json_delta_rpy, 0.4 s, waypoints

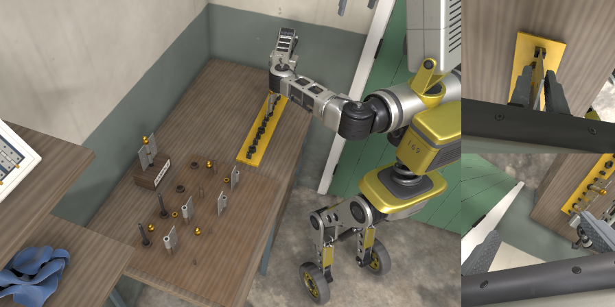R 404 -5 477, 0 0 -100, 0 100 0, 110. L 579 138 100, 0 0 -100, -71 -70 0, 19. Base. Camera -488 846 1082, 59 -26 -76, -40 -92 0

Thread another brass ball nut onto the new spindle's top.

{"right": {"position": {"x": 0.1, "y": -0.3, "z": 0.0}}, "left": {"position": {"x": -0.2, "y": 0.0, "z": 35.9}}}
